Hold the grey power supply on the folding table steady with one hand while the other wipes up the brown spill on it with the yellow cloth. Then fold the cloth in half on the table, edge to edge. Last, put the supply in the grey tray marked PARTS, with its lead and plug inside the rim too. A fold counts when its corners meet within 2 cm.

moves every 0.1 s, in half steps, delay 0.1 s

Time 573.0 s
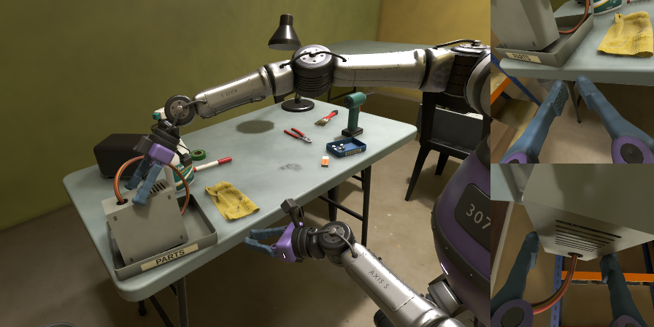C529 R430598399446572457549486414085e537544439 L494630394418531548550500587013e572605294

R503494488506502503500
R505494489506502503500
R505492489504500504500
R505494489504500504500
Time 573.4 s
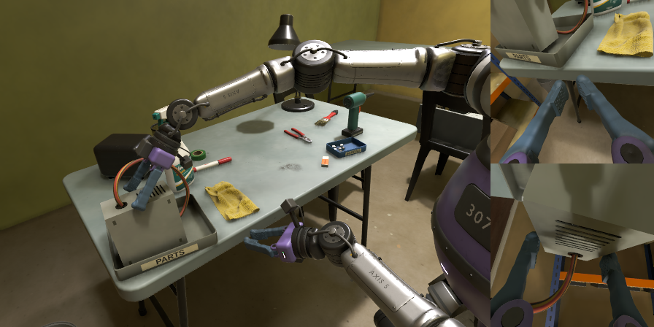C529 R431598396444573461549492413085e537542439 L494630394418531548550500587013e572605294

R505496489506500503500
R505494489506500503500
R503494492504500504500
R503494494504500504500
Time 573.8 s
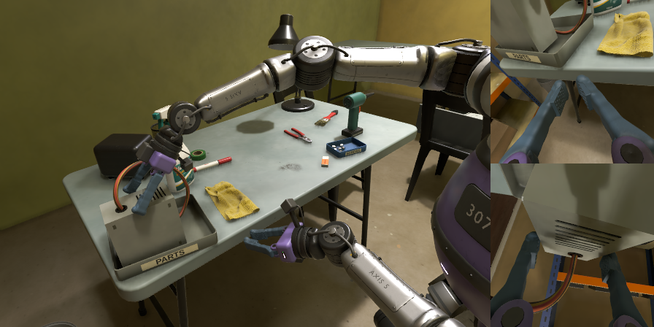C529 R431598394442573465549497413085e537540438 L494630394418531548550500587013e572605294

R506498497
R508498499
R508500501500502500500
R506498503
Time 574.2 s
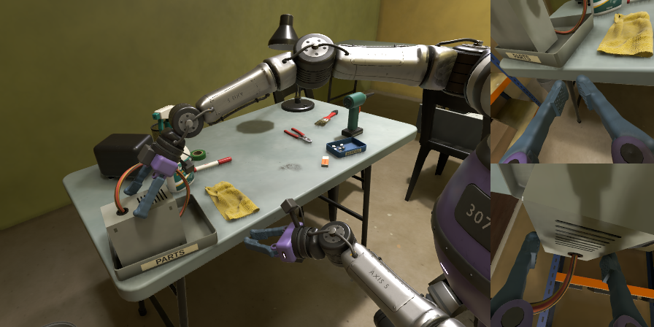C529 R432599393441573466549499413085e538538438 L494630394418531548550500587013e572605294

R504498502500500500500
hold
hold
hold
